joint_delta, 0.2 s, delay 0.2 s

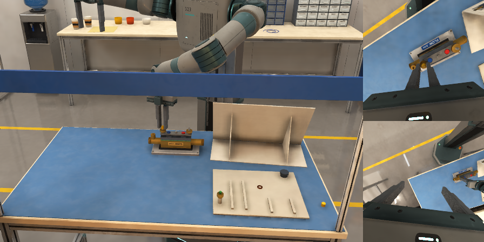R joints 112 80 -80 127 -67 113 -128, 385 -436 519, 0 0 -100, 0 100 0, 128. L joints 83 7 -120 116 -111 66 -55, 396 -28 121, 0 -1 -100, -16 99 -1, 21. Torso joints 928. Base. Camera 1572 862 889, -74 -50 -45, -55 83 0

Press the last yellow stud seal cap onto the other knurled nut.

L511502507511511506502500 B500500500
